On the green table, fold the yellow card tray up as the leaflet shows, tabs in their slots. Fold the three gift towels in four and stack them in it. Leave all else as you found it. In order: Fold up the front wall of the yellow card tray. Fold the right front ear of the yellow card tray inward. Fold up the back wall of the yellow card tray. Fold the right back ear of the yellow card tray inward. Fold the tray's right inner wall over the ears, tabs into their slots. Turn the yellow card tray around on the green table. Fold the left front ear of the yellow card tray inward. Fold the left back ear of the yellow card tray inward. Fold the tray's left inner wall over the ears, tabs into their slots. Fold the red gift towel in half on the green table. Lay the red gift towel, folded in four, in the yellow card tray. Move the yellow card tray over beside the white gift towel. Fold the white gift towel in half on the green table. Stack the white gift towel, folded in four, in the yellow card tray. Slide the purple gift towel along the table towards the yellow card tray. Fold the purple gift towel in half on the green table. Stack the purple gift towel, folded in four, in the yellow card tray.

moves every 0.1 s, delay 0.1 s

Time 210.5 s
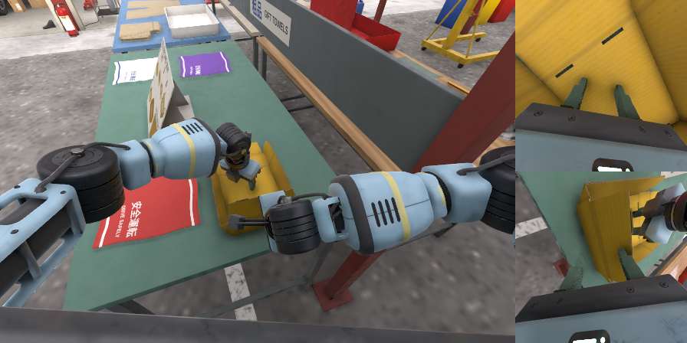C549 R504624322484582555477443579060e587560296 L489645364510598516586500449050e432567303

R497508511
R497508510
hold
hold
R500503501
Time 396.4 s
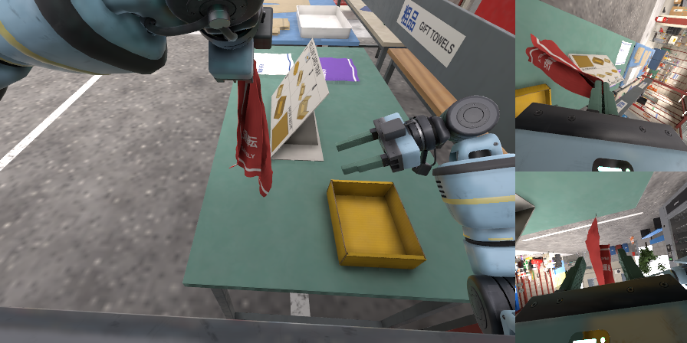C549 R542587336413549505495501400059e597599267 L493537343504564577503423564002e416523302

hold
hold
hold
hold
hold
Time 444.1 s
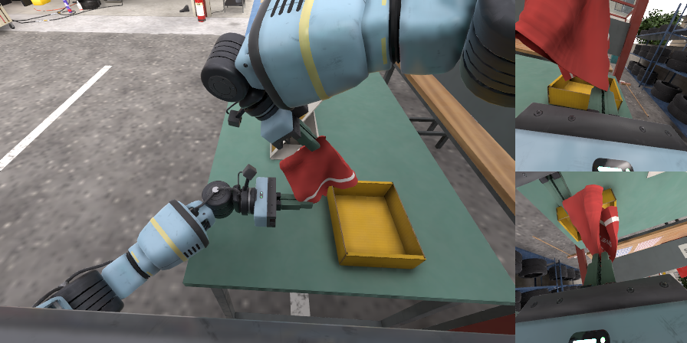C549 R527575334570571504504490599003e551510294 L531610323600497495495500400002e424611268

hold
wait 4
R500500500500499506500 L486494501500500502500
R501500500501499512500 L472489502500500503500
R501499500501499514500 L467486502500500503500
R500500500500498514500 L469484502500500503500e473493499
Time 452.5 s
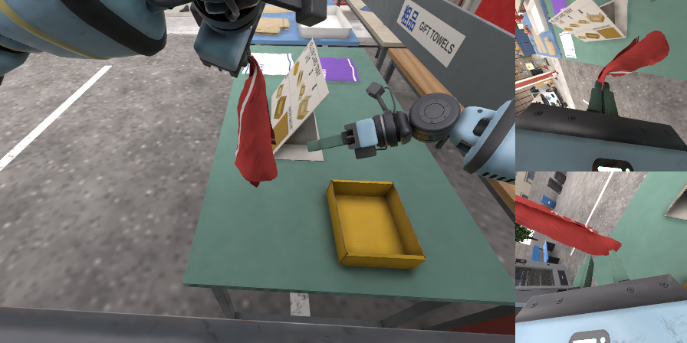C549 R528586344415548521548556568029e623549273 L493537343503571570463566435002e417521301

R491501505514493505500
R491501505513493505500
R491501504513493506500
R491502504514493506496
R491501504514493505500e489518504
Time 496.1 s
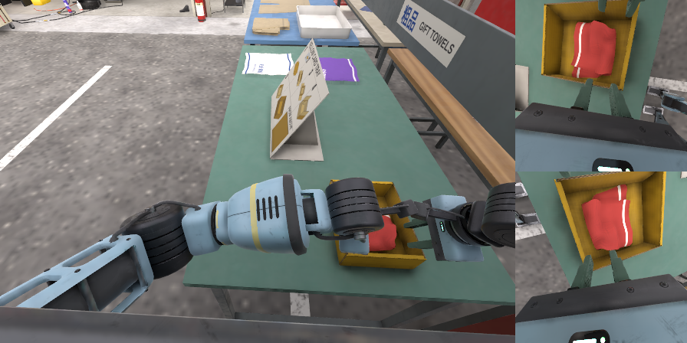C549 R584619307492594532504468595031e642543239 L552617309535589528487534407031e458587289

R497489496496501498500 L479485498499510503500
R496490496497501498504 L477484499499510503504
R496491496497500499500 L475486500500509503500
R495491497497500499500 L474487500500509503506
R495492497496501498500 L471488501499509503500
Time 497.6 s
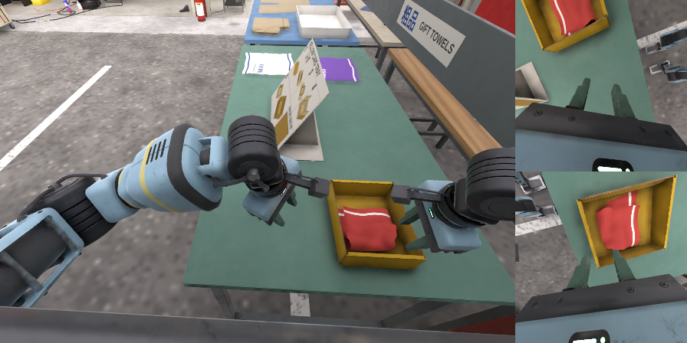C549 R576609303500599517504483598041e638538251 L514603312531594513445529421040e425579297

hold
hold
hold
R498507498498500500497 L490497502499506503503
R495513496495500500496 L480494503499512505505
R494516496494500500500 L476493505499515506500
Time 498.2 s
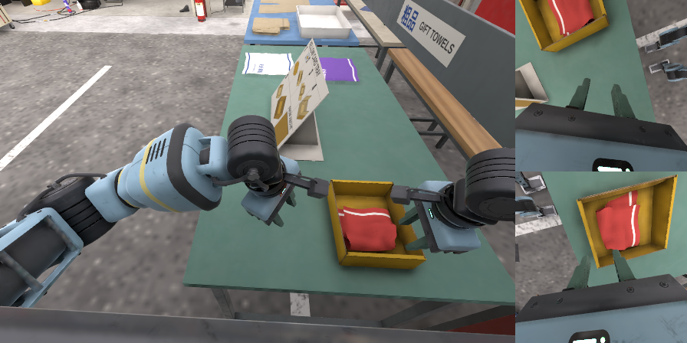C549 R576611302500599516504484599041e638538252 L512603312530595511442527423043e424578297

R495516497495500500500 L475494505499515506500
R496516496495500500500 L476495504499514506500
R497516497495500500497 L476495503499514506505e486486502
R497516498494500500500 L475495504499514507500e485480503
R498516499495500500500 L475495505499514507500e484477504
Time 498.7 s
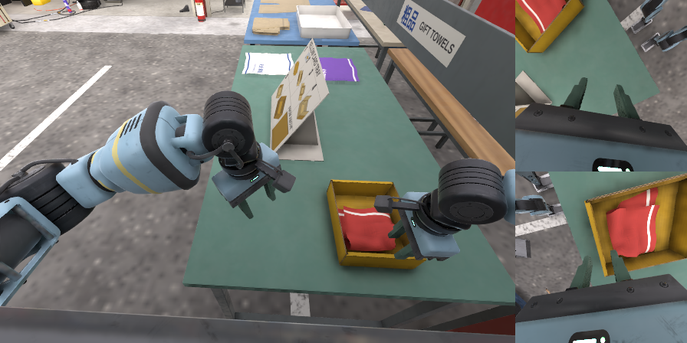C549 R573619300500600506504494600034e635541258 L499600314521598503421518442050e416572298

R499517499497500500500 L475496505499514506500e484482501
R500517499498500500500 L474496504500514505504e484488499
R500516500 L474495504501515505500e482484498
R499518500500500501497 L474498504501515505500e482482498
R500517501 L474496505501515504500e482484496
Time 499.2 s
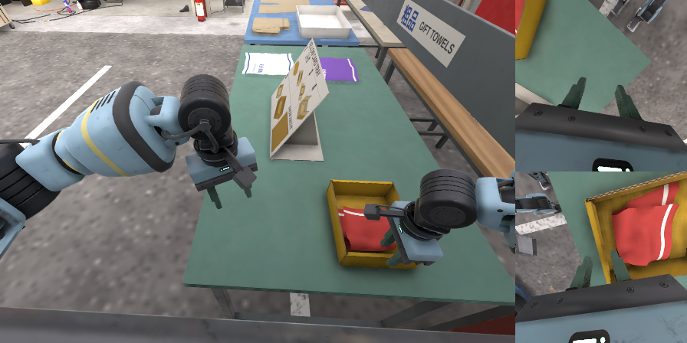C549 R573629300501600500504500600034e632544262 L485597316510600498406508466054e407562299

R500518500 L474498504501515504504
R500517500 L473497504502515505500
R500516500 L474498504501513505500e484488495
R500510500 L484498503500508503500
hold
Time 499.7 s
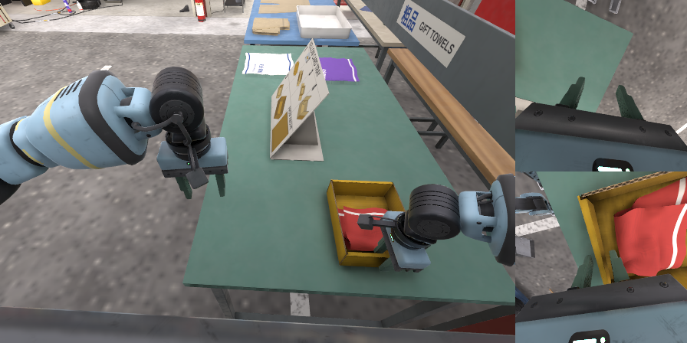C549 R573638300500600500504500600031e631548263 L470596319501600499400501494058e397555296

hold
hold
R500500500500500500497
hold
R500500500500500500497
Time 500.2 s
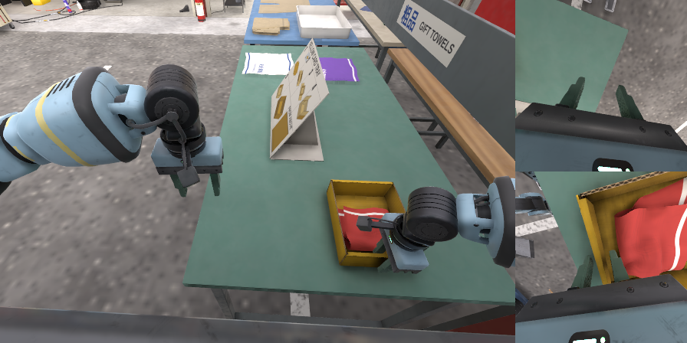C549 R573639300500600500504500600030e631549264 L469596319500600499400500496058e397554296

R500500500500500500497
R500500500500500500497
R500500500500500500497
R500500500500500500497
R500500500500500500497
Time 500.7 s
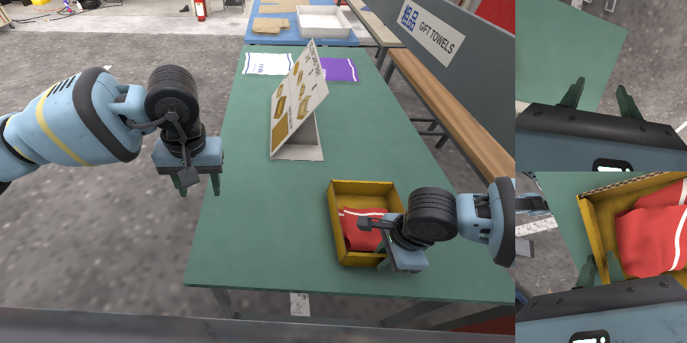C549 R573639300500600500504500600022e631549264 L469596319500600499400500496058e397554296

R500500500500500500497
R500500500500500500497
R500500500500500500497
R500500500500500500497
R500500500500500500497
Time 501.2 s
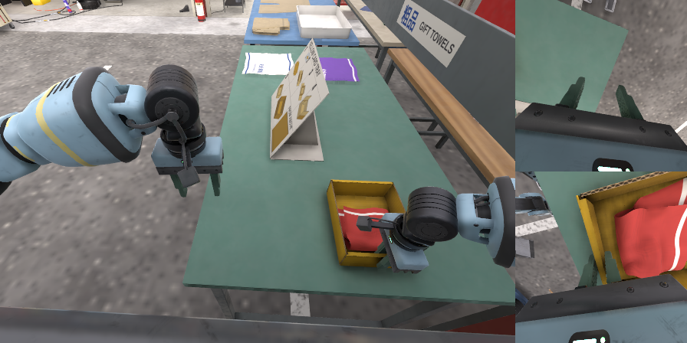C549 R573639300500600500504500600015e631549264 L469596319500600499400500496058e397554296

R500500500500500500497
R500500500500500500497
R500500500500500500497
hold
hold
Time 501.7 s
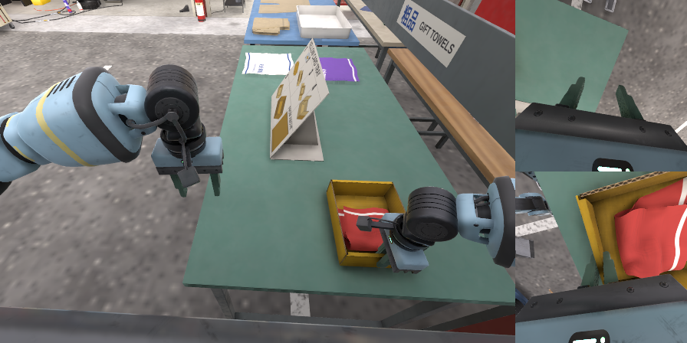C549 R573639300500600500504500600009e631549264 L469596319500600499400500496058e397554296

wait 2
R499491500
R499481500500500499500
R497477500
R495477500
R493478500e499489502
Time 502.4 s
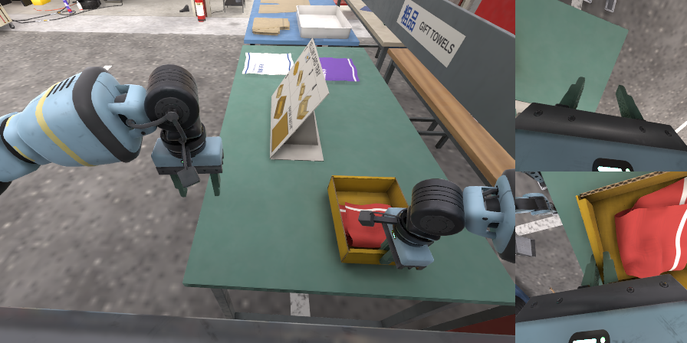C549 R572633300500600500505500600009e632546263 L469596319500600499400500496058e397554296

R491480500e498489504
R488482499e496491506
R486483499
R484484499
R482487498
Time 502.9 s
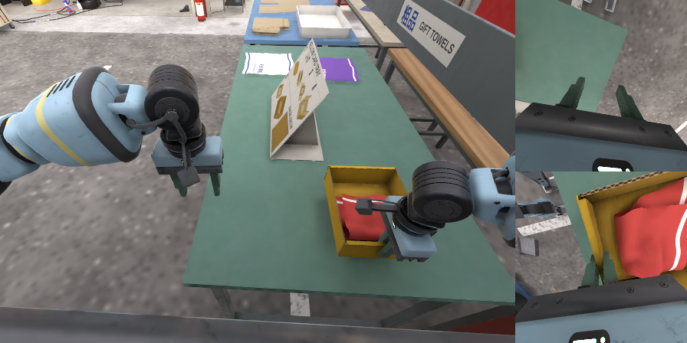C549 R567622300501600500505500600009e630541265 L469596319500600499400500496058e397554296

R481488498
R480489498
R480491498
R480492498
R479493498
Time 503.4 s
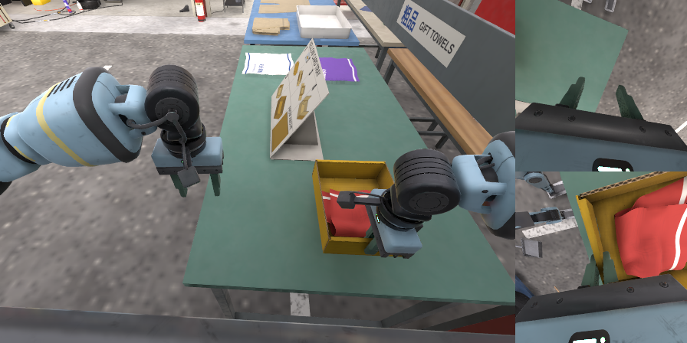C549 R556616299501600500505500600009e625539272 L469596319500600499400500496058e397554296

R480495498
R487497499
hold
hold
hold
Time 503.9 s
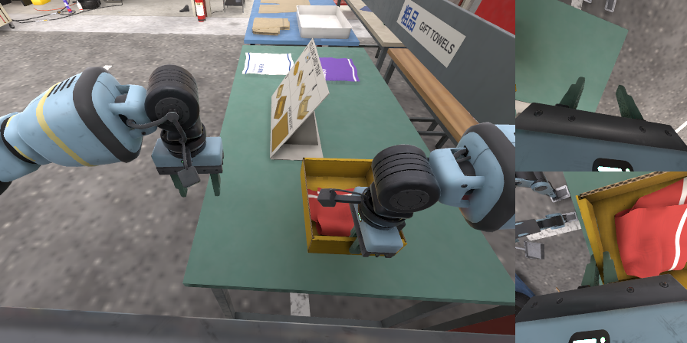C549 R548613298501600500505500600009e619538278 L469596319500600499400500496058e397554296

hold
hold
B500501500
B500504499
B499507499
B499509499
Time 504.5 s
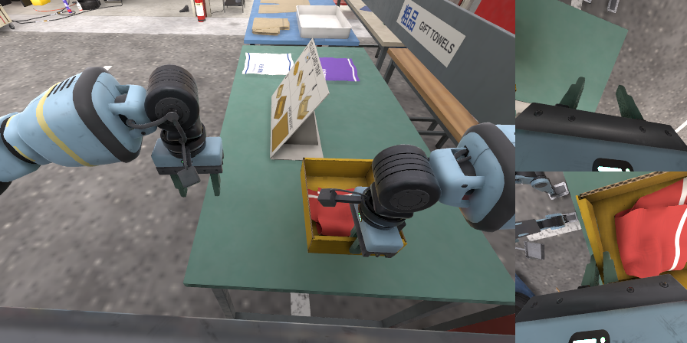C549 R548613298500600500505500600009e619538278 L469596319500600499400500496058e397554296

B498512498
B498514497
B498517497
B498519497
B498521496
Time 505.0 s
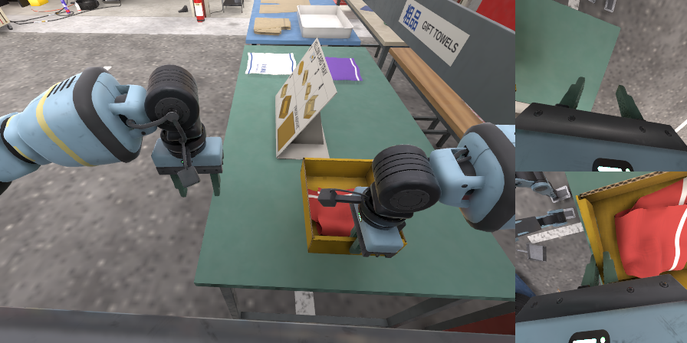C549 R548613298500600500505500600009e620538278 L469596319500600499400500496058e397554296

B497524496
B497526496
B497528496
B497529495
B496531494
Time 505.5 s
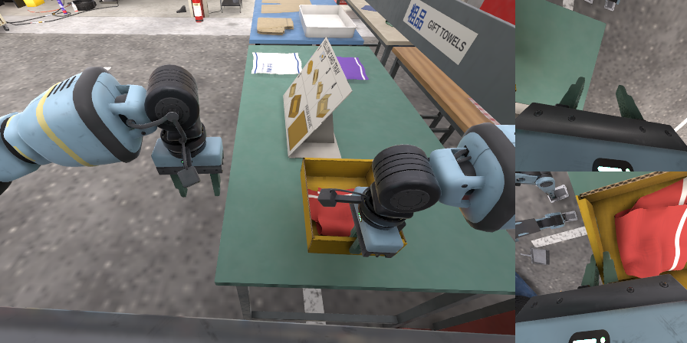C549 R548613298500600500505500600009e621538278 L469596319500600499400500496058e398554296

B496533494
B496534494
B496535494
B496536494
B496538494
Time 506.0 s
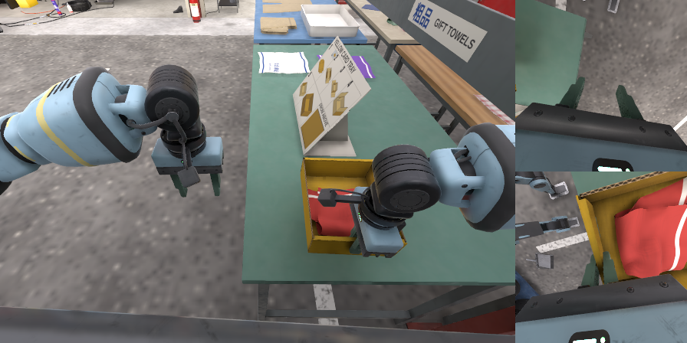C549 R548613298500600500505500600009e621538278 L469596319500600499400500496058e399554296

B496538494
B496539494
B496540493
B496539493
B495539493
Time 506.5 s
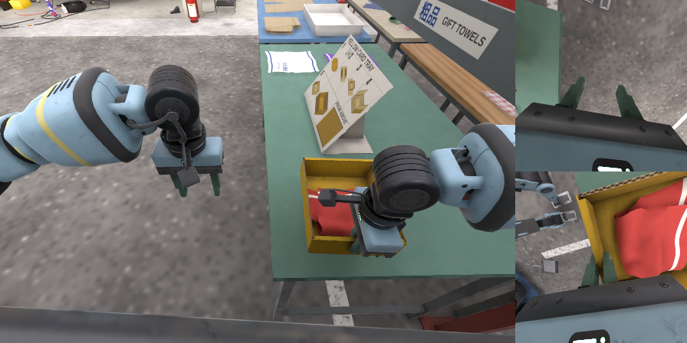C549 R548613298500600500505500600009e622538278 L469596319500600499400500496058e399554295

B495539493
B496539493
B496539494
B496538494
B496537494
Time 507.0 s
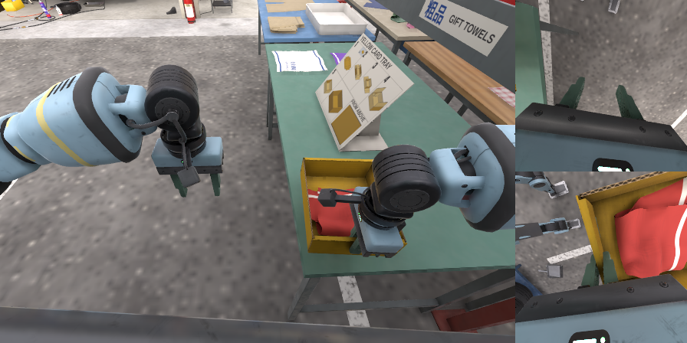C549 R548613298500600500505500600009e622538278 L469596319500600499400500496058e399554295

B496536494
B496534494
B496533494
B496532494
B496530495
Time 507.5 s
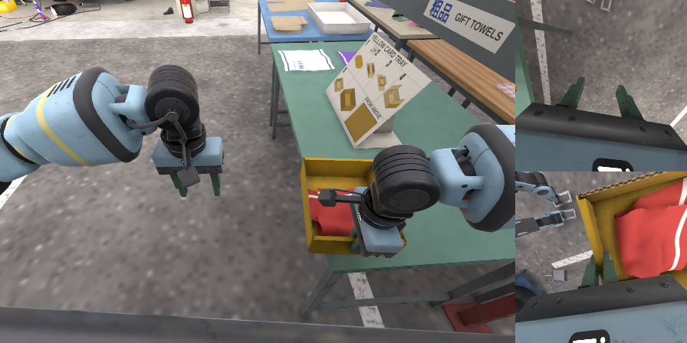C549 R548613298500600500505500600009e621538278 L469596319500600499400500496058e398554296

B497529496
B497527496
B497525496
B497522496
B498520496
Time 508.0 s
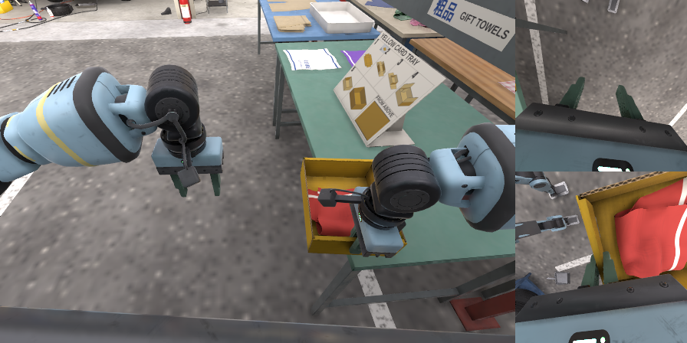C549 R548613298500600500505500600009e621538278 L469596319500600499400500496058e398554296

B498518497
B498515497
B499512498
B499510498
B499508499
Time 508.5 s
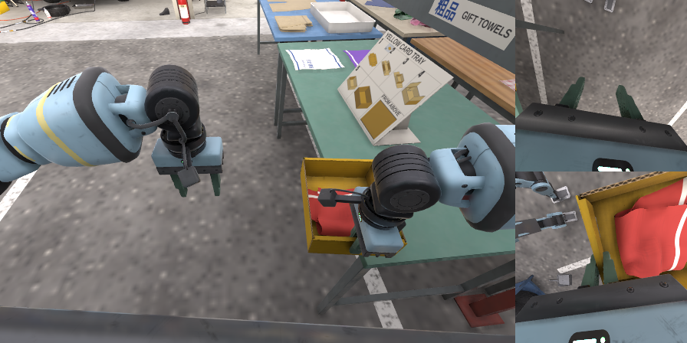C549 R548613298500600500505500600009e620538278 L469596319500600499400500496058e397554296

B499505499
hold
B501501500
B503503499
B506505497
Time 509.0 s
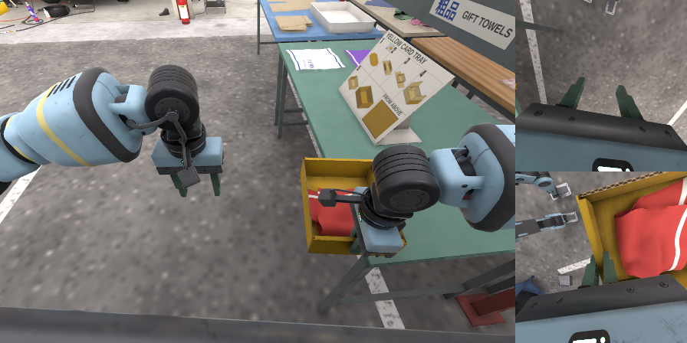C549 R548613298500600500505500600009e619538278 L469596319500600499400500496058e396554296

B510508496
B512510495
B515513494
B518515493
B520517492
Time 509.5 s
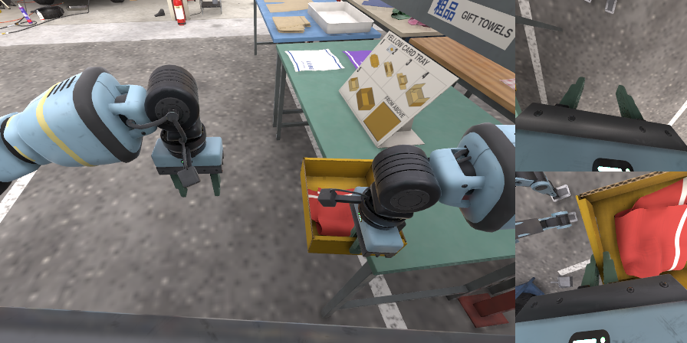C549 R548613298500600500505500600009e620538277 L469596319500600499400500496058e397554295

B523519491
B526521490
B528522489
B530524488
B532527487
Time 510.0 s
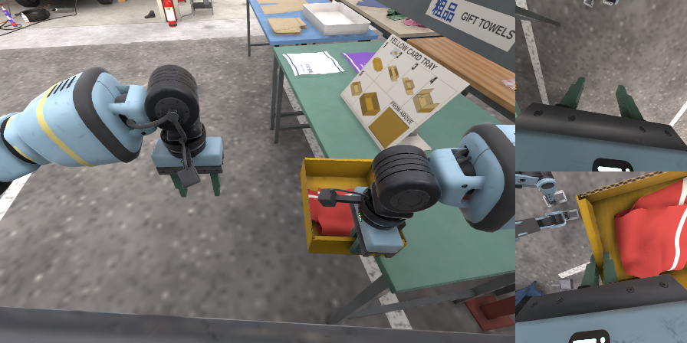C549 R548613298500600500505500600009e620538276 L469596319500600499400500496058e397554294

B534529486
B537530485
B539531484
B540532484
B542534483
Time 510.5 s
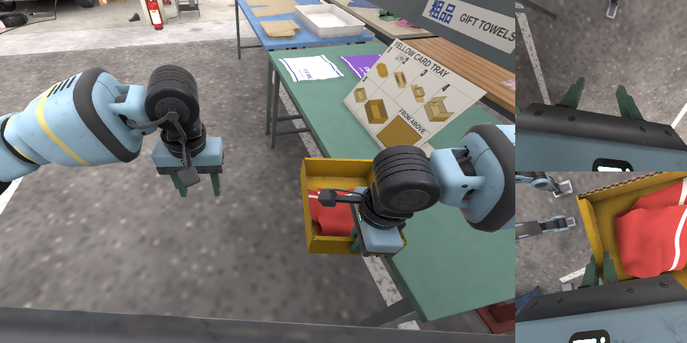C549 R548613298500600500505500600009e621538276 L469596319500600499400500496058e398554293

B543535483
B544536483
B546537482
B547537481
B548538481
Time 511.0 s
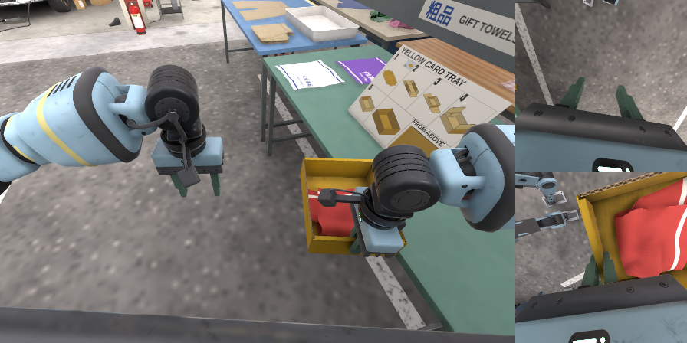C549 R548613298500600500505500600009e621538276 L469596319500600499400500496058e398554292

B547538481
B547539481
L500500499 B548539481
B548539481
B549539481
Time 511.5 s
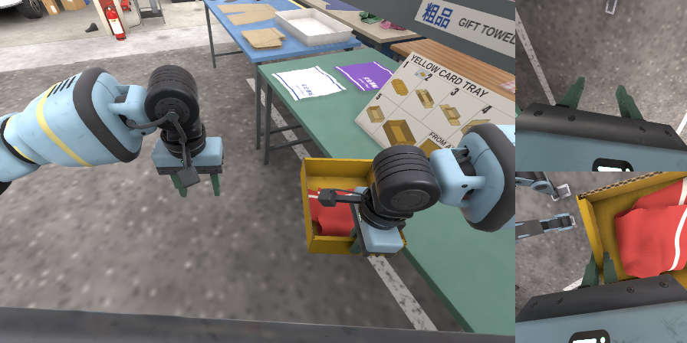C549 R548613298500600500505500600009e621538276 L469596319500600499400500496058e398554292

B548539481
B547538481
B546537481
B546537482
B544536482
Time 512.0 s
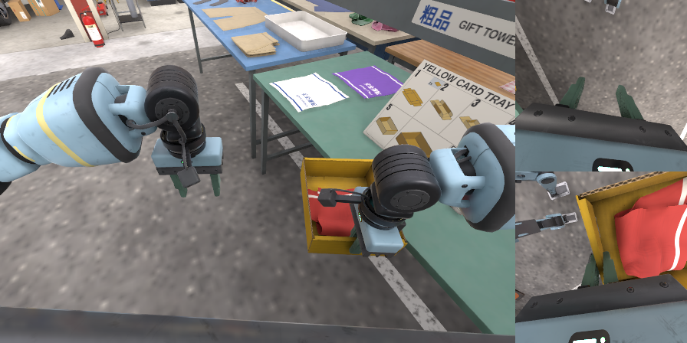C549 R548613298500600500505500600009e621538276 L469596319500600499400500496058e398554292

B543535483
B542534483
B540532484
B538531485
B536530486
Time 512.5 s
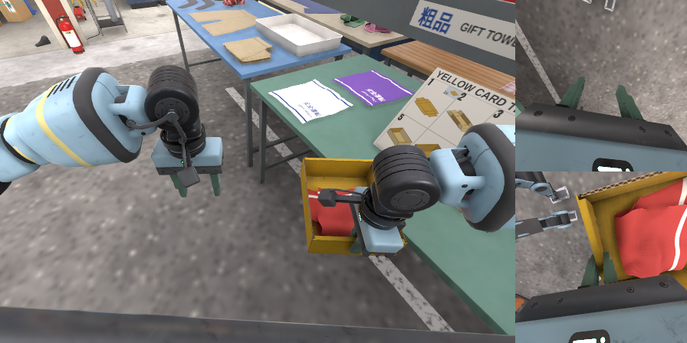C549 R548613298500600500505500600009e621538276 L469596319500600499400500496058e398554293

B535528486
B532526487
B530525488
B528523489
B526521490
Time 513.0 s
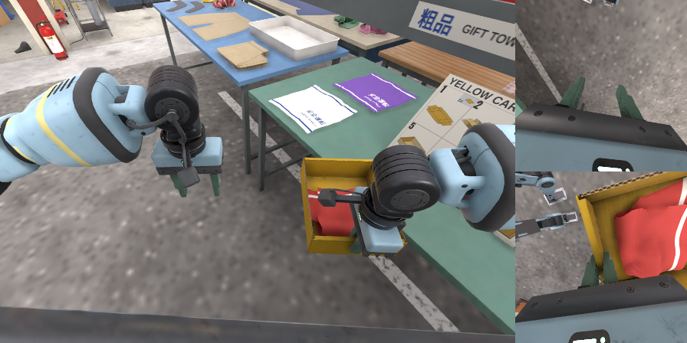C549 R548613298500600500505500600009e620538276 L469596319500600499400500496058e397554293

B523518491
B520516492
B517514493
B515513494
B512510495
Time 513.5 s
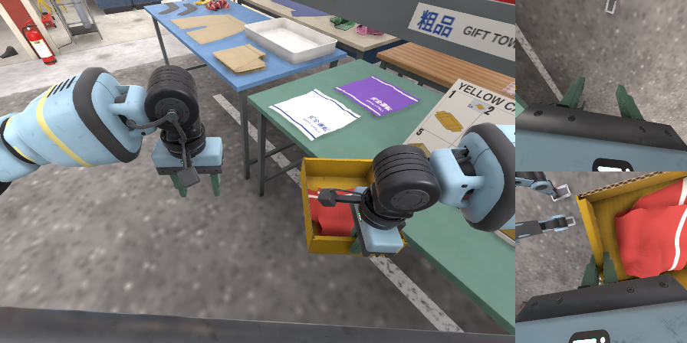C549 R548613298500600500505500600009e620538277 L469596319500600499400500496058e397554294

B509507496
B506505497
hold
B501501499
B502503498
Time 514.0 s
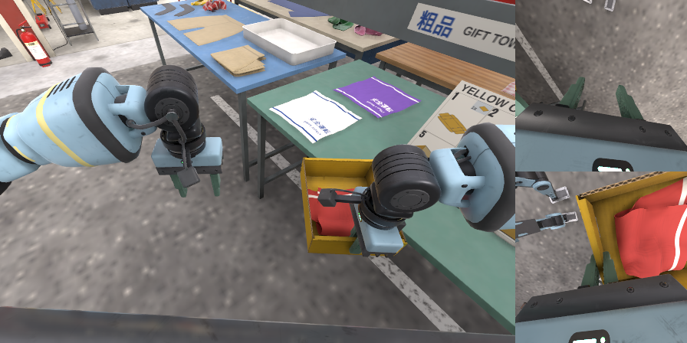C549 R548613298500600500505500600009e620538277 L469596319500600499400500496058e397554295

B505505495
B508508491
B511511488
B513513486
B515515483
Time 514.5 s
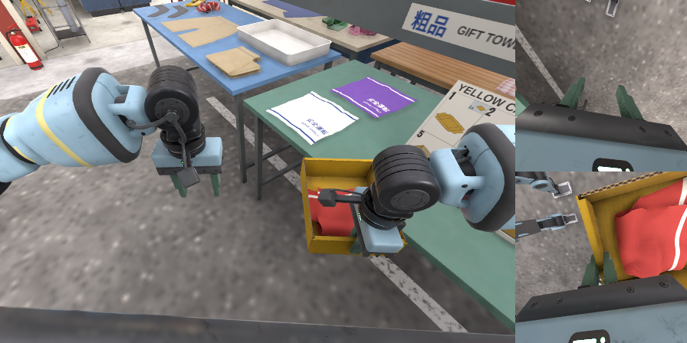C549 R548613298500600500505500600009e620538278 L469596319500600499400500496058e397554294

B518518480
B520521477
B522522476
B525524473
B527526471
